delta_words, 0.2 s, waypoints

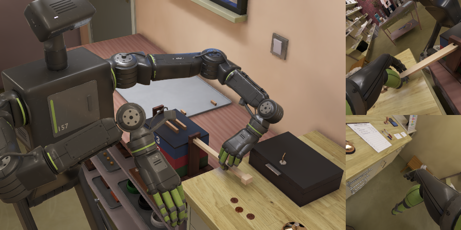R -13 742 783, 0 100 0, 65 0 -76, 96, tips 15 -12 123, 21 106 124, 4 106 125, -13 107 122, -28 104 102. L 186 927 1169, -13 99 9, 83 7 55, 14, tips 16 -35 124, 21 -64 127, 4 -63 126, -10 -40 66, -21 -39 59. Base. Camera 1108, 0 54 84, 100 0 0

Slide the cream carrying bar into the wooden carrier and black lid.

R right 0 tipaway 0t500500500 L left 5 away 7 tipaway 0 close 13t499489497i500504499m500507497r500500500l500500500 B501500500
